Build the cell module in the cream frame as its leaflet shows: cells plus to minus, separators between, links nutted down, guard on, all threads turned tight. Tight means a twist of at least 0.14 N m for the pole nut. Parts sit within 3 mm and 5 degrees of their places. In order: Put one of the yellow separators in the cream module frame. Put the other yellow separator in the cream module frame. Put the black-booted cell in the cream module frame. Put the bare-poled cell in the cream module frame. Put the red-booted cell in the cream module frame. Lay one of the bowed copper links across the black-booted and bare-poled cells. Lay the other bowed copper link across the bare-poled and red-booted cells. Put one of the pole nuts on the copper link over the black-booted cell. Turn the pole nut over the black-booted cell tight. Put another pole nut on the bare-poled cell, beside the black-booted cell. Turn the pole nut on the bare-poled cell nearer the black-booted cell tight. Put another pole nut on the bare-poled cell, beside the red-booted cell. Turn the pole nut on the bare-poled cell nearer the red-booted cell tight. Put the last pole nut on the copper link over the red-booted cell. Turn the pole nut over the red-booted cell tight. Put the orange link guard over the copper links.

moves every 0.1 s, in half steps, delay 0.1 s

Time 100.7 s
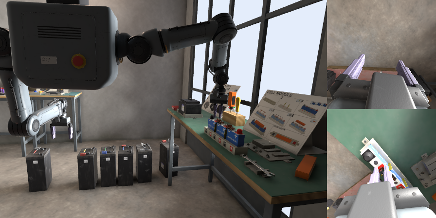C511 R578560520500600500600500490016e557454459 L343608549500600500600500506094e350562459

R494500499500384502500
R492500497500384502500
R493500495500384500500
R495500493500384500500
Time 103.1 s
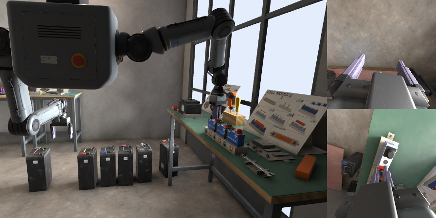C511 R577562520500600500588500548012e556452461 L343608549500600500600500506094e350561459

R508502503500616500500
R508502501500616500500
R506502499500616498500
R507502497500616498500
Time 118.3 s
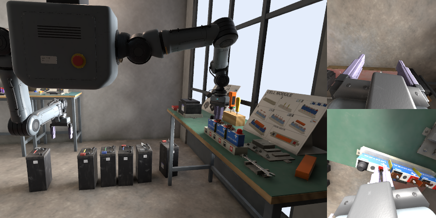C511 R580562519500600500548500412012e558460456 L343608549500600500600500506094e350561459

R500500498500542500500
R500500500500510500500
hold
hold
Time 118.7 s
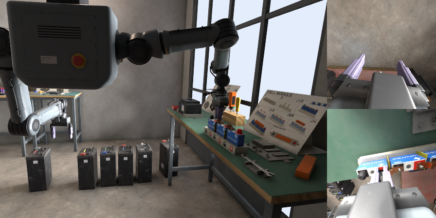C511 R580562519500600500520500402012e559461456 L343608549500600500600500506094e350561459

R500500500500500500510
R500500500500500500504
R500496500
R500486500
R500484502500472500500
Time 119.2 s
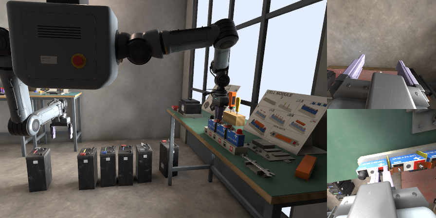C511 R580562519500600500520500402022e559460456 L343608549500600500600500506094e350561459

R499492504500426500500
R495498505500394500500e496486512
R493500505500384500500
R493500503500384500500
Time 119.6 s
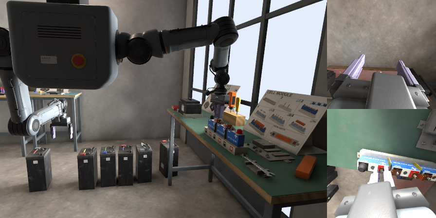C511 R579560520500600500572500430016e558457457 L343608549500600500600500506094e350561459

R493500503500384500500
R494500501500384500500e492474513
R494500501500384500500
R494500499500384500500
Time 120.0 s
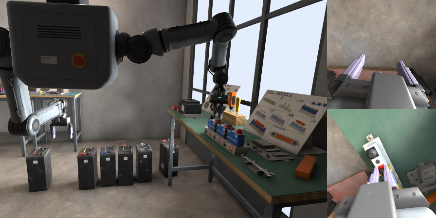C511 R578560520500600500599500513016e556452460 L343608549500600500600500506094e350561459

R492500497500384500500
R495500493500384500500
R495500493500384500500e483464520
R497500493500384500500
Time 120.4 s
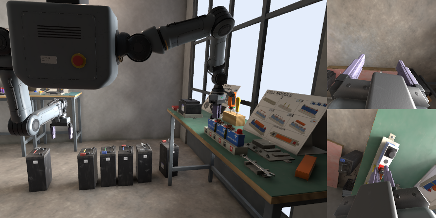C511 R576560520500600500552500586016e553445463 L343608549500600500600500506094e350561459

R499498494500384500500
R499504496500412502500
R500512498500458500500
R500514498
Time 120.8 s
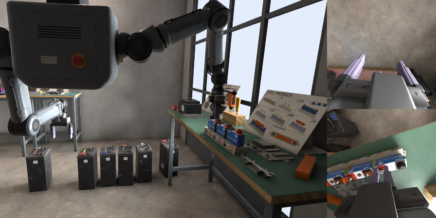C511 R576561518500600499481501598016e551441467 L343608549500600500600500506094e350561459

hold
R502502500500502500484
hold
hold
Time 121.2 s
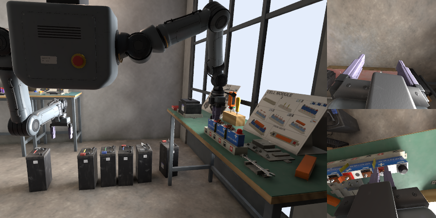C511 R576562518500600500480500598016e551442467 L343608549500600500600500506094e350561459

hold
hold
hold
hold
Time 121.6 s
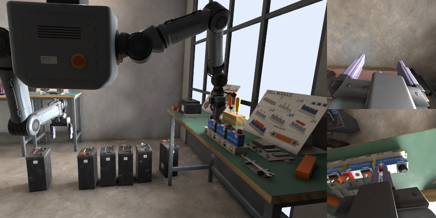C511 R576562518500600500480500598012e551442467 L343608549500600500600500506094e350561459

hold
R500500502500526500500
R499500506500574500500
R501500506500606500500
R503500507500614500500e515528482
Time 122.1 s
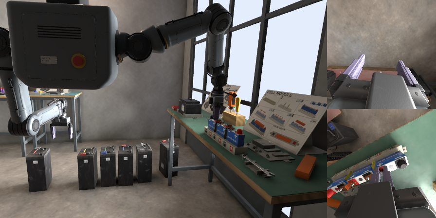C511 R576562519500600500529500596012e553446464 L343608549500600500600500506094e350561459

R505500507500616500500
R505500507500616500500
R505500505500616500500
R508500503500616498500
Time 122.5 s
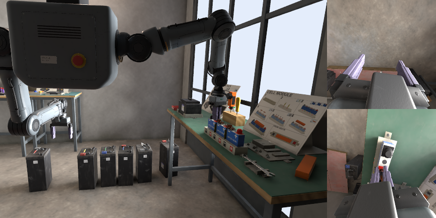C511 R577562520500600499593500537012e556453461 L343608549500600500600500506094e350561459

R508500501500616498500
R508500501500616500500
R506500499500616500500
R507500497500616498500
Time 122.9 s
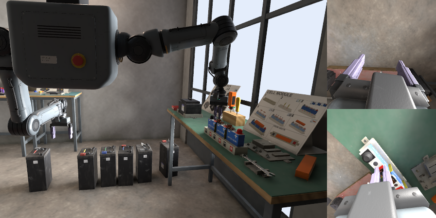C511 R579563520500600500587500451012e558458458 L343608549500600500600500506094e350561459

R507500495500616500500
R505500495500616500500
R503500494500590498500
R502500498500542498500
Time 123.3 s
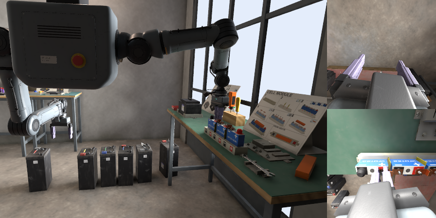C511 R580563519500600500524500403012e559461456 L343608549500600500600500506094e350561459

hold
hold
R500500500500500500500
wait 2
R500500500500500500510
R500500500500500500504
R500494500
R500486500
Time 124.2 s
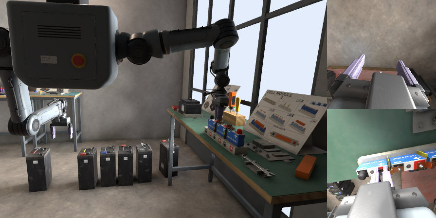C511 R580563519500600500520500402012e559461456 L343608549500600500600500506094e350561459

R502482502500472500500
R501490504500426500500
R497498506500394500500e496486514
R493500505500384500500
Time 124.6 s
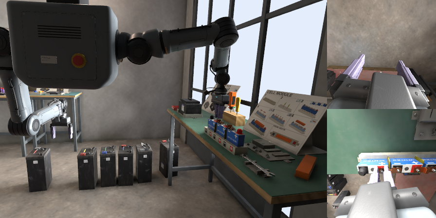C511 R580560520500600500554500416016e558458457 L344608549500600500600500506094e350561459

R493500503500384500500
R493500503500384500500
R492500501500384500500
R492500501500384500500e490472515
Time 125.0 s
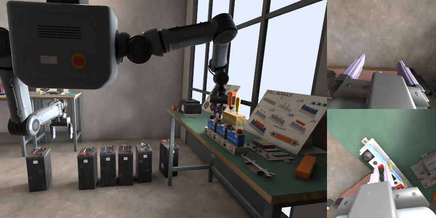C511 R578560520500600500600500490016e557454459 L343608549500600500600500506094e350561459

R494500499500384500500e488468516
R492500497500384500500
R495500493500384500500
R495500491500384500500
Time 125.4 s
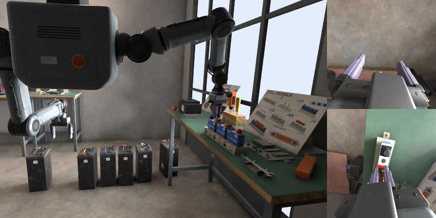C511 R577560520500600500570500572016e554447462 L343608549500600500600500506094e350562459

R497500493500384500500
R499500494500384500500e482466526
R501504496500410500500
R500512498500458500500
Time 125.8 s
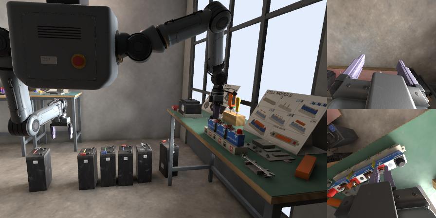C511 R576560518500600500490500599016e551440467 L343608549500600500600500506094e350561459

R498514500
R500508500
R502502500500502500484
hold
